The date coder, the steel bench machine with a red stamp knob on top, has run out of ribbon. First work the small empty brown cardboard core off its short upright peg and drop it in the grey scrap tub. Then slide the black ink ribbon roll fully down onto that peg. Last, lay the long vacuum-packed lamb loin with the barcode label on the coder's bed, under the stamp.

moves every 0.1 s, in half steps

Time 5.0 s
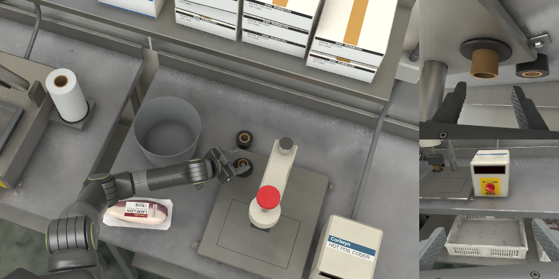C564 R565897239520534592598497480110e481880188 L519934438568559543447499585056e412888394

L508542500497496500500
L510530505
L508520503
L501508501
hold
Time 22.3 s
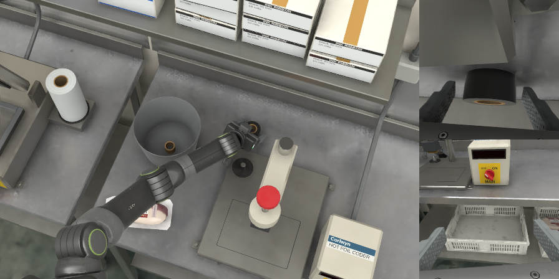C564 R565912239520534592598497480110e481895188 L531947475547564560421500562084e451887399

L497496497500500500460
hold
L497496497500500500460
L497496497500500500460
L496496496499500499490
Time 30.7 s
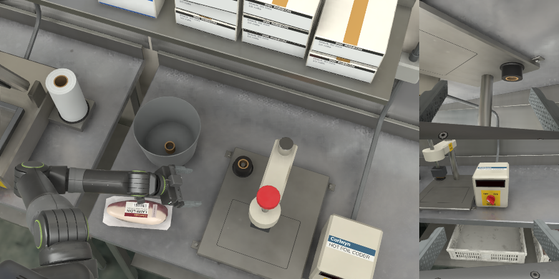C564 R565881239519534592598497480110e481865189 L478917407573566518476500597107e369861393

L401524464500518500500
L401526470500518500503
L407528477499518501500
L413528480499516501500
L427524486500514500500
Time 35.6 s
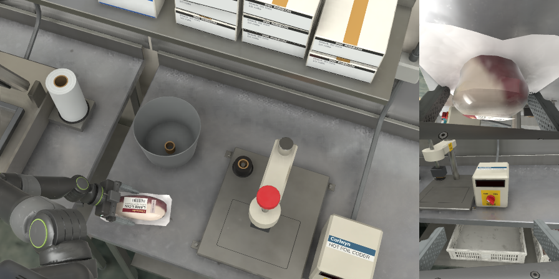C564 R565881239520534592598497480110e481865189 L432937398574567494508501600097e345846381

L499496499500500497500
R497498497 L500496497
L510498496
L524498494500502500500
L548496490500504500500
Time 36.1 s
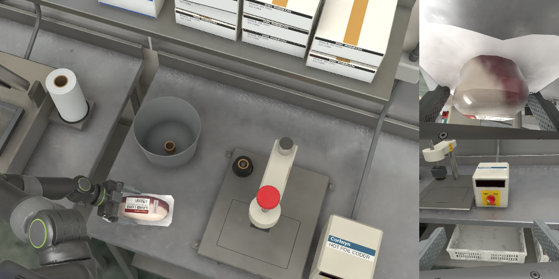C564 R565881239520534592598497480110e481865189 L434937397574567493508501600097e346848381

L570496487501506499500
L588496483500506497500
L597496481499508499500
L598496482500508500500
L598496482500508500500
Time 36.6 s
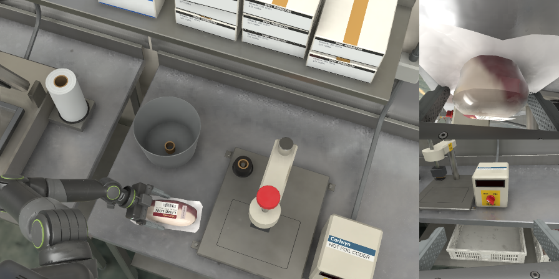C564 R565881239520534592598497480110e481865189 L456937394574567489515501599097e359861383

L597496481501506499500
L598496482501506499500
L598494482499508499500
L598494482499508499500
L597496481501508499500
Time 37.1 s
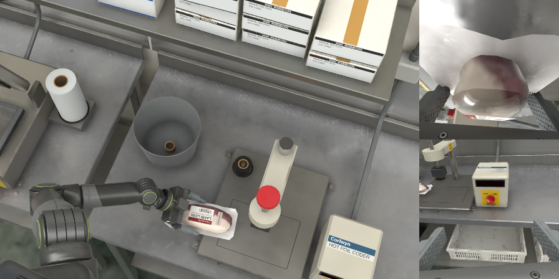C564 R565881239520534592598497480110e481865189 L487937389572567483522501597097e380875382

L598496480501508499500
L598496482501508499500
L598496482499508499500
L597498478499508499500
L594500478501506499500
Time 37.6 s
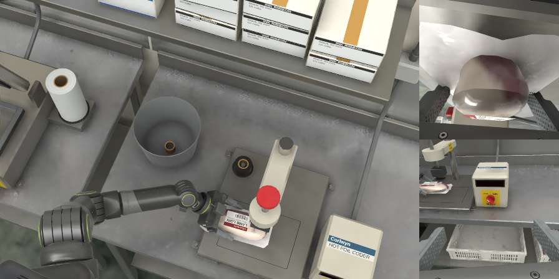C564 R565881239520534592598497480110e481865188 L515937384571567477530500595097e407883378

L577510477501506499500
L557516479
L527520488499502499500
L504516496
L496508501
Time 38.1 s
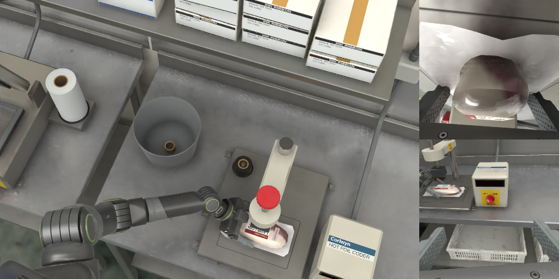C564 R566881239520534592598497480110e481865188 L529943380570566475533500594097e423884374

L496502501501500499500
hold
hold
L499498501
hold
hold
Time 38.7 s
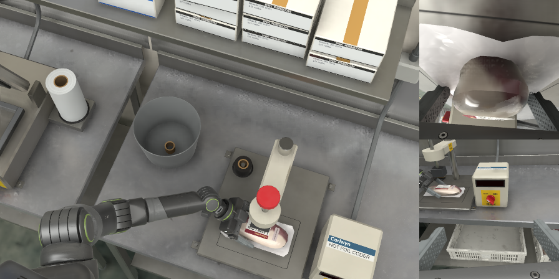C564 R565881239519534592598497480110e481865188 L529943380570566475533500594097e423884374

hold
L497496500
hold
hold
L497496500499500499500
L497496500499500499514
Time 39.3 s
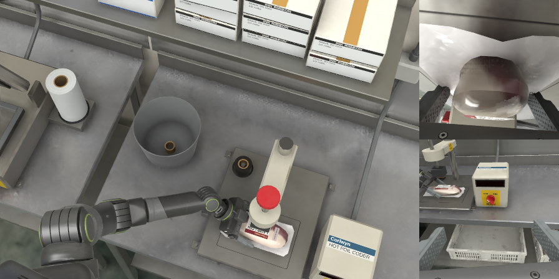C564 R565881239520534592598497480110e481865188 L529943380570566475533500594097e423884374

L499498499500500500500
hold
hold
hold
hold
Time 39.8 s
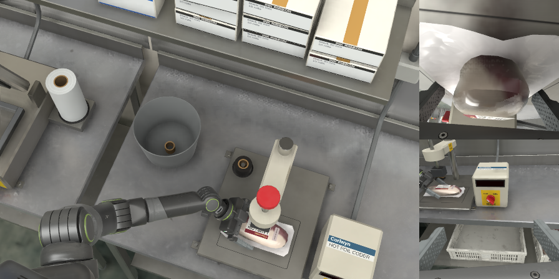C564 R565881239520534592598497480110e481865188 L529942380570566475533500594110e423884374

hold
L493496501
L484492504
L471480510
L457466515
L443456521
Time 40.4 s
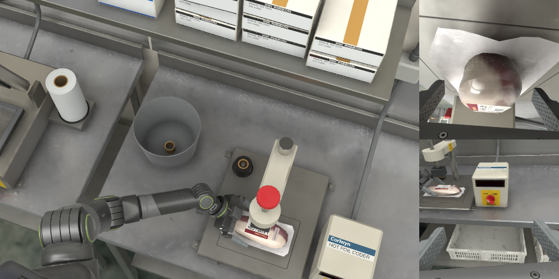C564 R565881239519534592598497480110e481865188 L524938382570566475533500594110e416883377

L433450524
L433452524
L440458520500500500500
L454468515
L470480509
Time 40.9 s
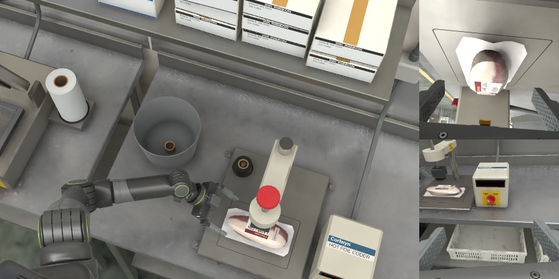C564 R565881239520534592598497480110e481865189 L507927388570567475533500594110e398877387

L484490504
hold
L497498500
hold
hold
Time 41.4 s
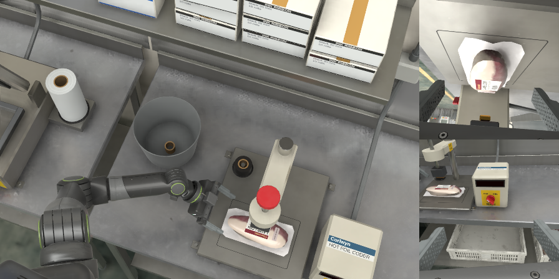C564 R565881239519534592598497480110e481865189 L505926388570567475533500594110e396876388

hold
hold
hold
hold
hold
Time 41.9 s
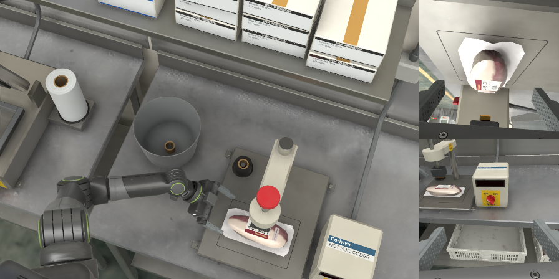C564 R565881239520534592598497480110e481865189 L505926388570567475533500594110e396876388

done
